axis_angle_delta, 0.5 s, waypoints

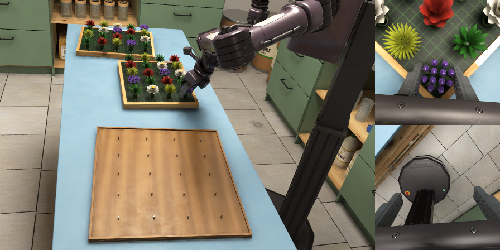R 308 -155 205, 0 0 -100, 0 -100 0, 110. L 427 193 52, 40 -10 -91, -24 -97 0, 45. Base. Camera -8 1368 780, 27 -77 -57, -90 -42 14

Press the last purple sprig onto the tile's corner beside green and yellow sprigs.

right position: -0.1 0.0 0.0
left position: -0.1 -0.1 0.5; rotation: 0.41 -0.91 0.00 0.5; gripper: 5.8
base: 0.0 0.0 0.0
